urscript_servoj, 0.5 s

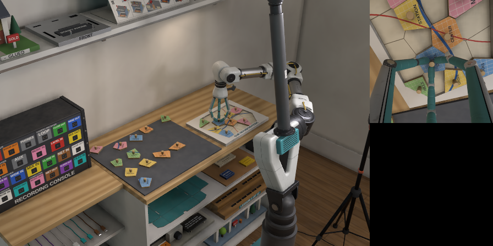R joints 116 53 -90 121 103 -96 -63, 558 -202 32, 0 0 -100, -66 75 0, 13, tips 0 -12 199, 11 7 199, -12 7 199. Torso joints 195. Base. Camera -781 1449 1332, 59 -61 -53, -72 -69 0
servoj([2.0267, 0.9228, -1.5691, 2.1039, 1.7946, -1.6670, -1.1028])
rq_move(236)
set_thumb([0.000, -0.012, 0.199])
set_index([0.011, 0.007, 0.199])
set_middle([-0.012, 0.007, 0.199])
set_torso([0.195])
set_base([0.000, 0.000, 0.0000])

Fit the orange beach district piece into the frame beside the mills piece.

servoj([2.0956, 0.8375, -1.5538, 2.0646, 1.8717, -1.6904, -0.9650])
rq_move(207)
set_thumb([0.000, -0.023, 0.200])
set_index([0.020, 0.012, 0.200])
set_middle([-0.020, 0.012, 0.199])
